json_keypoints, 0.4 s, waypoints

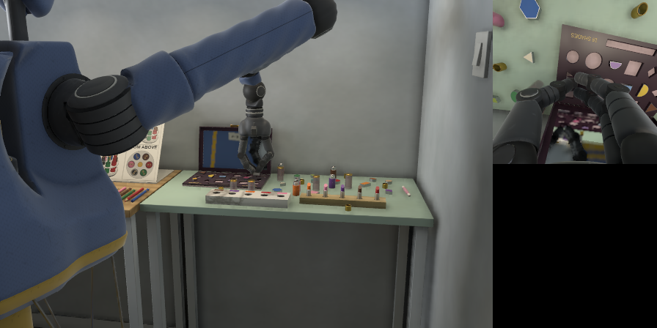R 806 -145 55, 0 0 -100, -42 91 0, 0, tips 0 -14 176, 15 8 177, -15 8 177. Base. Camera -599 -966 459, 83 51 -24, 52 -86 -1
{"arm": {"points": [806.5, -144.1, 175.2, 810.3, -153.6, 55.2, 802.0, -135.4, 55.2], "thumb": [0.0, -13.9, 175.8], "index": [15.2, 8.3, 177.0], "middle": [-15.2, 8.2, 177.3]}, "base": [0.0, 0.0, 0.000]}

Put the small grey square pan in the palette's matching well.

{"arm": {"points": [801.2, -19.4, 175.7, 803.3, -28.8, 55.6, 796.4, -9.6, 55.7], "thumb": [0.0, -11.9, 174.8], "index": [15.2, 6.5, 176.2], "middle": [-15.2, 5.3, 176.6]}, "base": [0.1, 0.1, 0.000]}
